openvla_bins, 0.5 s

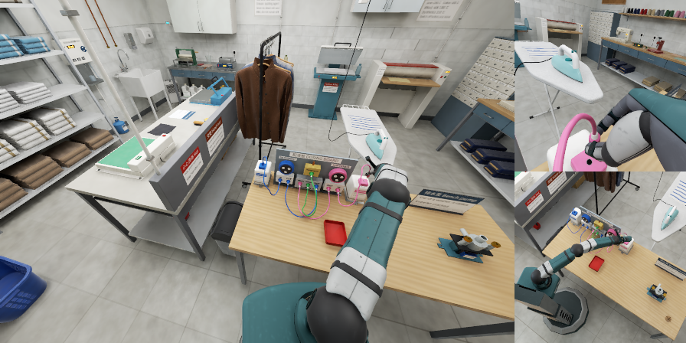R 651 13 996, -13 26 96, 95 -23 19, 3, tips 15 34 124, 15 61 126, 7 45 63. Base. Camera 1726, 0 -72 -69

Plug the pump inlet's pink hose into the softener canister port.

128 128 129 128 128 128 0 128 122 131 127 133 131 128 128 128 128 128 128
